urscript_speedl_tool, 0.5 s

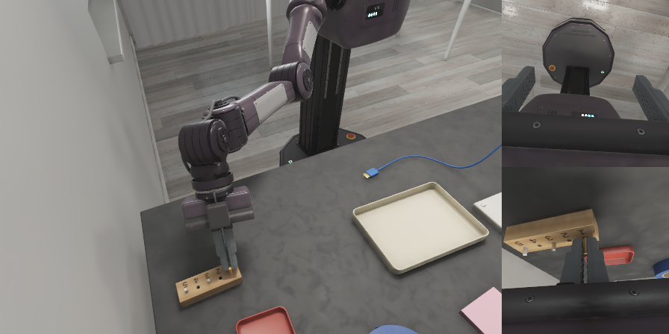R -76 480 259, 11 82 -56, 98 0 19, 4. L 430 212 828, 0 100 0, -89 0 -45, 110. Camera 525, -6 70 71, 100 8 0

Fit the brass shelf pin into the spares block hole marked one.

speedl(in_tool([0.005, -0.002, 0.006, 0.00, 0.00, 0.00]), a=5) # right
rq_move(255) # right
speedl(in_tool([0.000, 0.000, 0.000, 0.00, 0.00, 0.00]), a=5) # left
rq_move(0) # left
